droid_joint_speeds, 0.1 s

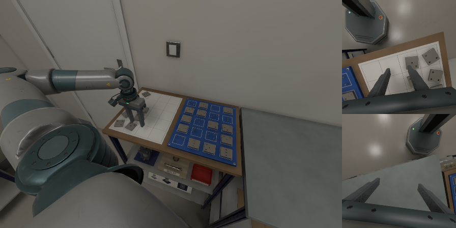R joints -31 135 29 113 123 -68 40, 519 -343 252, 0 0 -100, 0 100 0, 128. L joints 93 101 -102 133 -96 83 -130, 323 512 57, 1 -1 -100, -30 96 -1, 58. Torso joints 729. Base. Head 44 44. Camera 112 58 578, 52 49 -70, 69 -72 0

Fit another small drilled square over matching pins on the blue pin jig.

[0.00, 0.00, 0.00, 0.00, 0.01, -0.01, 0.00, 0.00, 0.07, 0.21, -0.12, -0.16, -0.07, -0.07, -0.43, 0.55, -0.004, 0.000, 0.000, 0.00, 0.00, 0.00]
